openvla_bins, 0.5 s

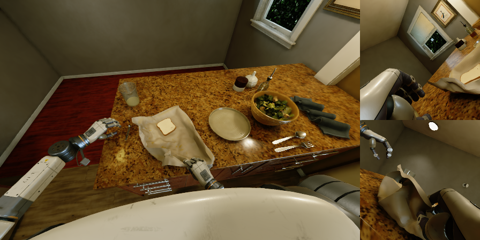R 38 236 615, -46 5 88, -35 -92 -14, 0, tips 21 64 113, 20 72 124, 5 38 120, -13 52 122, -28 55 109. L -344 50 650, 37 -1 93, -50 84 21, 31, tips 15 -24 124, 21 -70 125, 4 -70 125, -13 -69 122, -28 -72 109. Base. Head -9 53. Camera 1597, 0 -60 -80

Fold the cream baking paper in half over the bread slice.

128 128 128 128 128 128 0 128 128 128 128 128 128 128 128 128 128 128 128 128 128 128 128 128 128 128 128 128 83 128 128 128 128 128 128 128 128 128 128 128 128 128 128 128 128 128 128 128 128
